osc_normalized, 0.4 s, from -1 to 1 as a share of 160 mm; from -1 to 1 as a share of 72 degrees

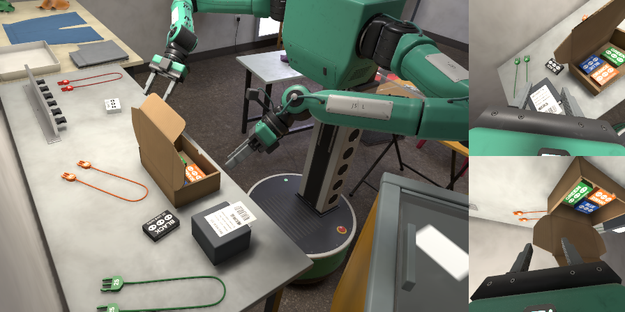R 649 -157 214, 67 34 -65, -56 81 -15, 59. L 626 253 224, 72 -20 -67, -58 -71 -41, 58. Base. Camera 1004 778 744, -46 -64 -62, -83 55 5

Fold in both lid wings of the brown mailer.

[0.004, -0.003, -0.003, 0.000, 0.000, 0.000, -0.07, 0.172, -0.373, -0.018, -0.154, 0.127, 0.081, -0.06, 0.000, 0.000, 0.000]
